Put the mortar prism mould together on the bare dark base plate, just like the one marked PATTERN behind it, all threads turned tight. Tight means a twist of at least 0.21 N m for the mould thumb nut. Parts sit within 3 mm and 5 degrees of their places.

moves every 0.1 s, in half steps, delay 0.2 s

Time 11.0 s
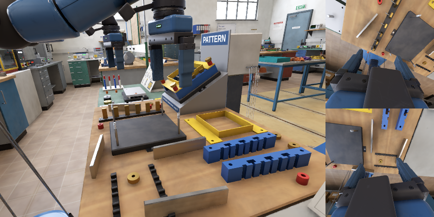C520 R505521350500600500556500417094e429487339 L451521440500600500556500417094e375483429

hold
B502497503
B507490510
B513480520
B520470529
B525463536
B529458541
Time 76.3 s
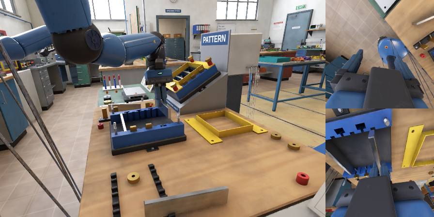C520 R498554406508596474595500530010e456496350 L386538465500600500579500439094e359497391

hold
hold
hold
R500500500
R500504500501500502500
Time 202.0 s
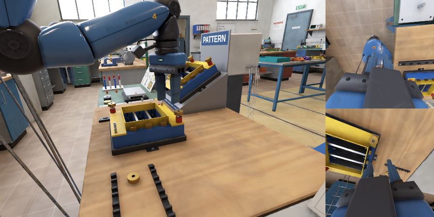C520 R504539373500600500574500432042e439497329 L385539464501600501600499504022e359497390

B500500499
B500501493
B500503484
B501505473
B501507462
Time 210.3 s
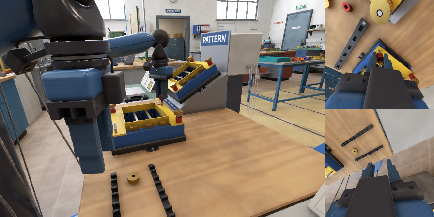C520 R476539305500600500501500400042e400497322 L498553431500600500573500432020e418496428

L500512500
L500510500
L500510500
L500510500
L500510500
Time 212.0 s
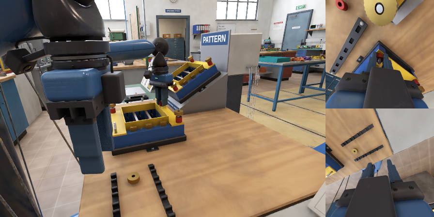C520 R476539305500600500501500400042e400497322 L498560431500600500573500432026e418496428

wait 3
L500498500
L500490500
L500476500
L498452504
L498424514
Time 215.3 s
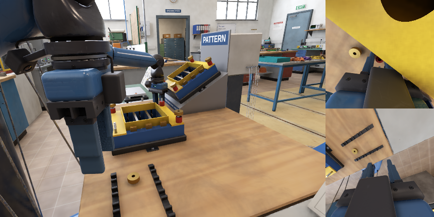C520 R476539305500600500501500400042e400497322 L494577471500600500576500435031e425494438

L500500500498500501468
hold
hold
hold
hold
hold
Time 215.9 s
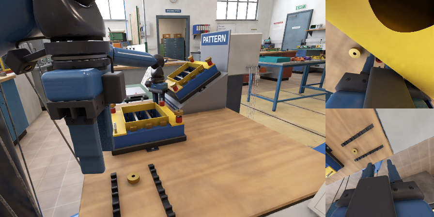C520 R476539305500600500501500400042e400497322 L493577471499600500576500435029e425494439

hold
hold
L500492500
L500482500
L499464496
L497440492
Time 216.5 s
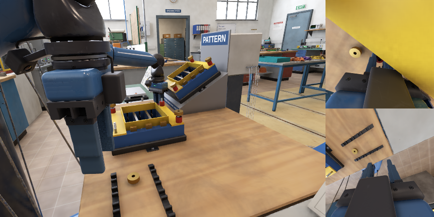C520 R476539305500600500501500400042e400497322 L494576471500600500576500435021e425494438

L490424473500500500500
L481416444
L472424419
L467444398498502501500
L463464386
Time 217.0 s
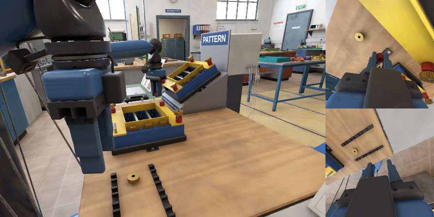C520 R476539305500600500501500400042e400497322 L491557462500600500576500435021e418496434

L461480382
L461490380
L461494380498502501500
L461496380
L461496380
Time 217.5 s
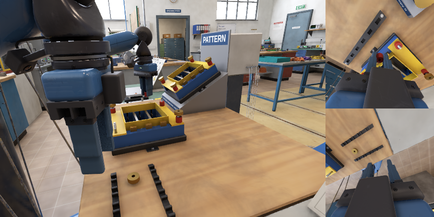C520 R476539305500600500501500400042e400497322 L481550430500600500575500434021e403498427

L461494380
L460494378498502501500
L460494378
L461496380
L463500386
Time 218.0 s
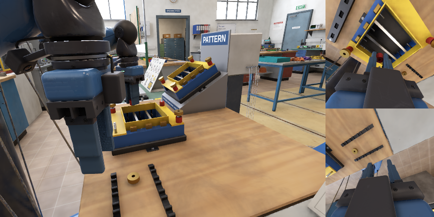C520 R476539305500600500501500400042e400497322 L471548397500600501574501433021e398498428

L467502398
L475506422
L485514456
L494514482
L498506494
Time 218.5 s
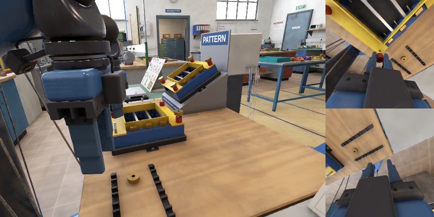C520 R476539304500600500501500400042e400497322 L463549371500600501574501433021e404498424

hold
hold
L500500500500502500500
hold
hold
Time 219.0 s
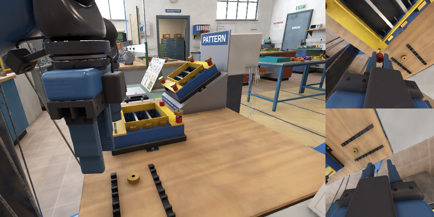C520 R476539305500600500501500400042e400497322 L463550370500600500574500433021e404498424

L500502500
L500506503
L500508503
L500510503
L500510500
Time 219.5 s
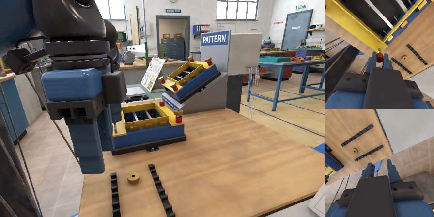C520 R476539305500600500501500400042e400497322 L463551370499600500573500432021e404498424

L500510500
L500510500500500497500
L500510500
L500510500500500500500
L500510500
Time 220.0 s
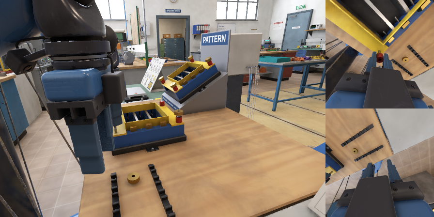C520 R476539305500600500501500400042e400497322 L463554370501600500573500432021e404498424

L500510500
L500510500
L500510500
L498510501
L500510500
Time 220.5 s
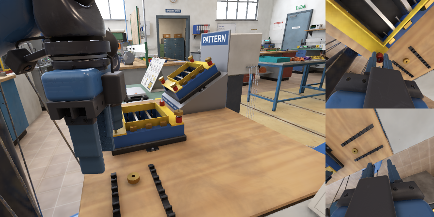C520 R476539305500600500501500400042e400497322 L463557370500600500573500432021e404498424

L500510500
L500510500
L500512500
L500508500
hold
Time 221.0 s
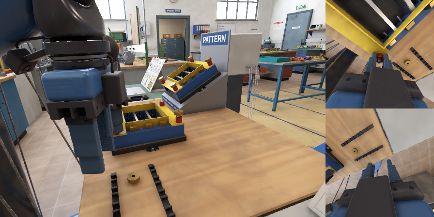C520 R476539305500600500501500400042e400497322 L463560370500600500573500432021e404498424

hold
R506500511500492500500 L500502500500500500521
R510500520500486500500
R506500515500490500500
R502500506
hold
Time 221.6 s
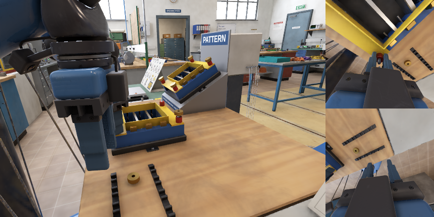C520 R477539307500600500506500400042e400497321 L463561370500600500573500432021e404498424

L499496498
L497484500
R504500505500496500500 L498470501500498500500
R515502531500472500500 L499450508500492500500
R528502559500446500500 L494434519500480500500
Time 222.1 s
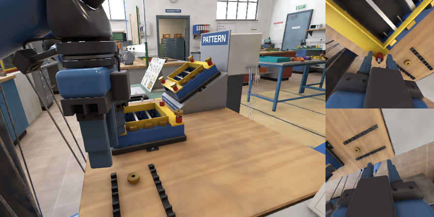C520 R477539308500600500508500400042e400497321 L463559370500600500573500432042e404498424

R536502575500422500500 L486440545500450500500
R537504584500404500500 L481458569500422500500
R537504584502398499500 L477476579498410501500
R535502578503396500500 L475488578498406501500
R533502572501396502500 L477494574501404502500
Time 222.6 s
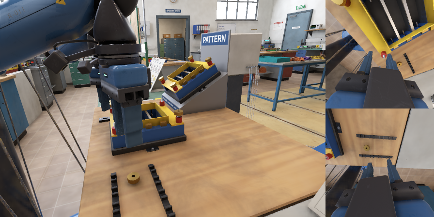C520 R485540324500600499561499421042e407498319 L460545379501600500593499463042e398498429

R534502569502396499500 L479498573501404502500
R533502568502396499500 L479502575501406502500
R533502568502398499500 L477504577502410499500
R533504568502398499500 L476506572502424499500
R531504569500396500500 L479508563500444500500
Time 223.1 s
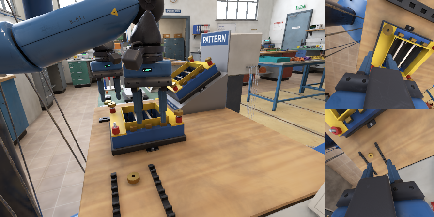C520 R494541344500600499600500509042e419498322 L453544400500600499586501551042e382496436

R533502572500396500500 L486512542500466500500
R536502575500398500500 L494516522503486500500
R539506580500398500500 L499512508503496500500
R541508582503400500500
R538508579503414500500
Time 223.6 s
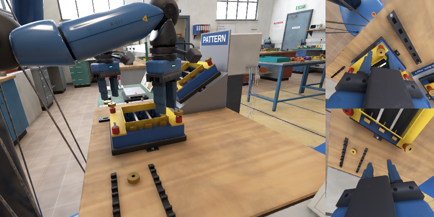C520 R503542364500600499547501588042e432495330 L448546414500600499554500584042e371493434

R532508571502434499500
R521512549502460499500
R511516524500482500500
R504510509
R501502502502500499500
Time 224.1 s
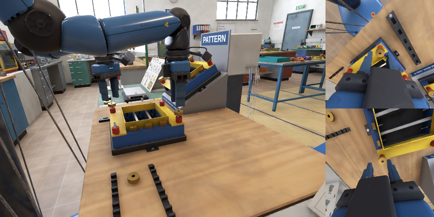C520 R512545384500600500477500597042e444489341 L448547415500600500553500585042e371493434

hold
hold
R500506500 L500514503
R501516502 L501528504
R501524502 L500530503
